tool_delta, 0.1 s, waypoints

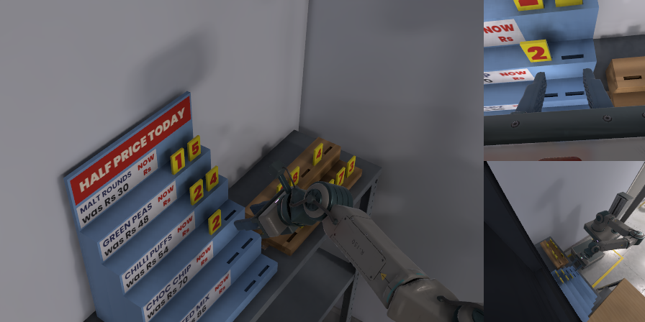R 17 930 908, -63 63 46, 59 0 81, 46. Camera 1121, 0 65 76, 100 0 0

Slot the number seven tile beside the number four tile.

R469599500500502500500
